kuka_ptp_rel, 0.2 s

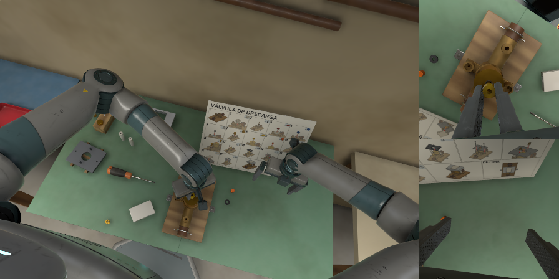R joints 86 53 -119 107 77 -60 58, 534 -338 149, 0 0 -100, 0 -100 0, 128. L joints 69 6 -104 112 64 -84 -23, 380 -74 147, -1 0 -100, -73 69 1, 20. Torso joints 927. Base. Camera 165 -131 1037, 45 8 -89, 36 -93 10

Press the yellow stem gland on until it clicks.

L: PTP_REL {A1 -0.39, A2 -0.02, A3 -0.32, A4 -0.31, A5 -0.66, A6 0.15, A7 0.25}
L: GRIP(0.5)
